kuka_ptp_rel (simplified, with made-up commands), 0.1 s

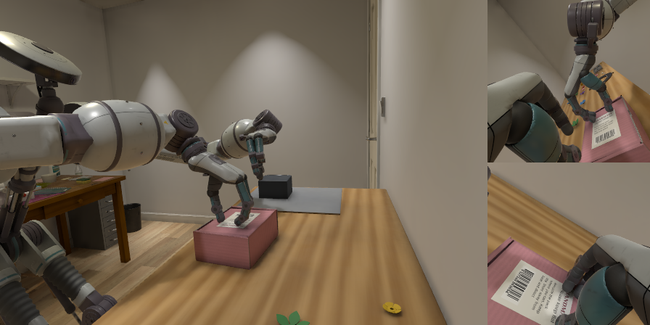R joints 125 37 -93 113 52 -84 86, 756 -46 102, 4 0 -100, 99 -12 4, 36, tips 20 29 154, 30 85 155, 6 85 155. L joints 92 48 -46 92 121 -63 -58, 779 139 178, 15 -51 -85, -5 85 -52, 8, tips 22 -38 153, 23 -78 155, 9 -55 93. Torso joints 363. Base. Camera 1034 -727 351, -32 93 -16, 95 32 -6

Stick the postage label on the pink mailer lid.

R: PTP_REL {A1 -0.27, A2 -1.69, A3 -0.18, A4 -0.98, A5 -0.28, A6 -0.14, A7 0.49}
R: GRIP(33.9)
R: SET_thumb({thumb_x 1.4, thumb_y 0.8, thumb_z 0.0})
L: PTP_REL {A1 -0.17, A2 -0.06, A3 -0.06, A4 -0.09, A5 -0.03, A6 0.04, A7 -0.13}
L: GRIP(7.6)
SET_torso({t1 1.7})
